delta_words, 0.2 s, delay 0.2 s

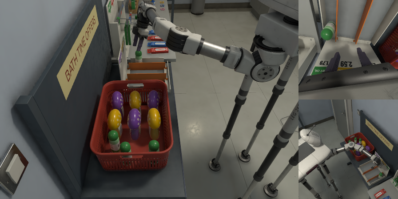R -88 632 1144, -29 95 -12, 40 1 -92, 53. Base. Camera 839, -2 68 73, 100 2 0

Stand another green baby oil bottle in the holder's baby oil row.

R left 5 down 1 near 116 tipaway 1 ccw 12 tipright 1 B500500500
